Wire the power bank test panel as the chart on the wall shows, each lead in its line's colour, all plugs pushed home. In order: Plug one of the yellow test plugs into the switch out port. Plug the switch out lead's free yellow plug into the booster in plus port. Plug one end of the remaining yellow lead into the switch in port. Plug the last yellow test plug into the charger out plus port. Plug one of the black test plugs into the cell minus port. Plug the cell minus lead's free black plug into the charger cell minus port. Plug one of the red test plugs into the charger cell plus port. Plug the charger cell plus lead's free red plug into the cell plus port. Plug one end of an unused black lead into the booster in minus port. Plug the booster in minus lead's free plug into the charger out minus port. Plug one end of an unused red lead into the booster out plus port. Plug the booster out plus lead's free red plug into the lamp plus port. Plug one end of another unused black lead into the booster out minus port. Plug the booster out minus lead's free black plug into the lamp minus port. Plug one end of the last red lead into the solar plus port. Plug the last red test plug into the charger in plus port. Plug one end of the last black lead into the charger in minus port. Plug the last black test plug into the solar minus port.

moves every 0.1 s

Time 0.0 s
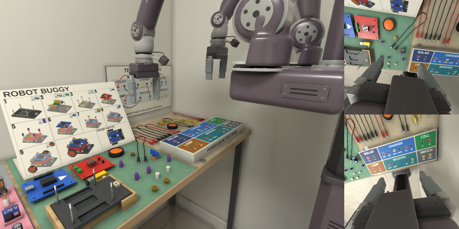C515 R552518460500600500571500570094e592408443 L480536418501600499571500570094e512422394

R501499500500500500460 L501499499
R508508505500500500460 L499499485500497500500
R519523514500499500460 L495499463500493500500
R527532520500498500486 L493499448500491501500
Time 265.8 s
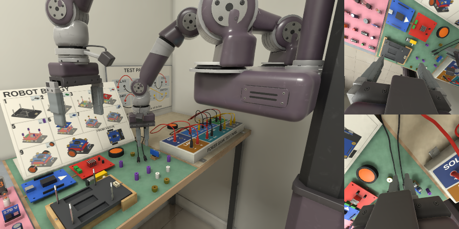C515 R474582422501600500596499527019e519472421 L449536360500600500547500588094e492423357

R501502500
hold
hold
hold
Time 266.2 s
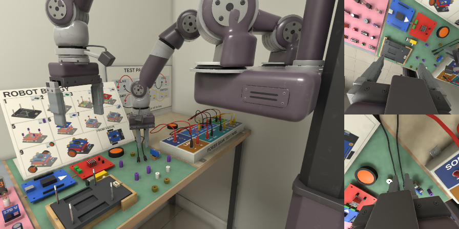C515 R474583422500600500597500526019e519472421 L449536360500600500547500588094e492423357

hold
hold
R502507498499500500494
R503514496
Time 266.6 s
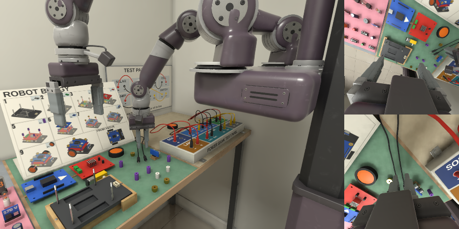C515 R474584422500600500597500526017e519473421 L449536360500600500547500588094e492423357

R503516497
R502512499
R502507499
R501503500
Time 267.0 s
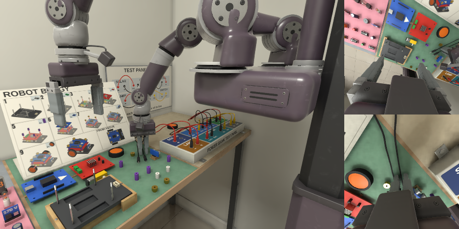C515 R475589421500600499597500526013e518478421 L449536360500600500547500588094e492423357

hold
hold
hold
R501500500500500501487
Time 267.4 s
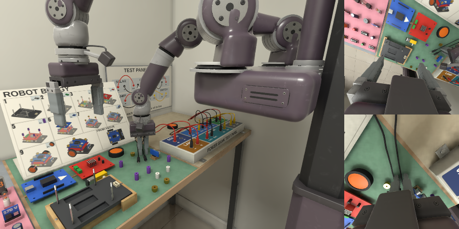C515 R475590421500600499597500526008e518479421 L449536360500600500547500588094e492423357

hold
hold
hold
R500498504
R498496512500501500500
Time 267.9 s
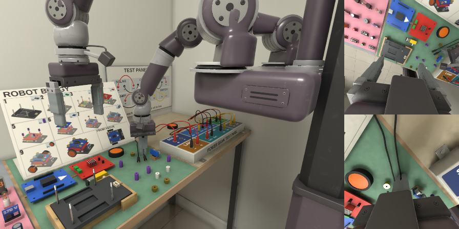C515 R475590422500600500597500526002e518478421 L449536360500600500547500588094e491423357

R496495519
R496497523
R497499520501501500500
R497501515
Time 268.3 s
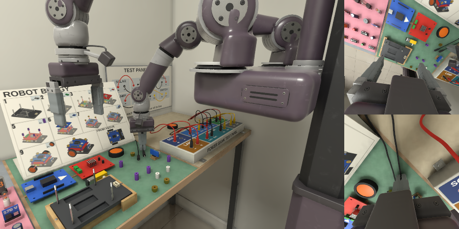C515 R473589430500600500597500525002e519479426 L449536360500600500547500588094e492423357

R498501509500501500510
hold
hold
hold
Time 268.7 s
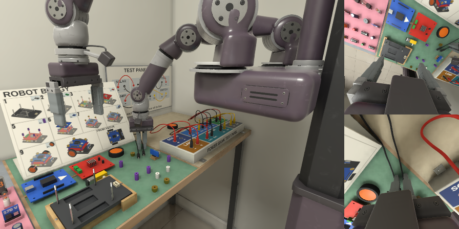C515 R472589432500600499597500524012e519481428 L449536360500600500547500588094e492423357

R502494500
R502485500
R502479495500499500507
R504480487
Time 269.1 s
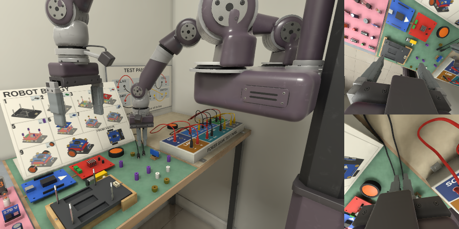C515 R472584432500600500597500524019e519476427 L449536360500600500547500588094e492423357

R506483484500499500500
R506486486500499500500
R504490490
hold
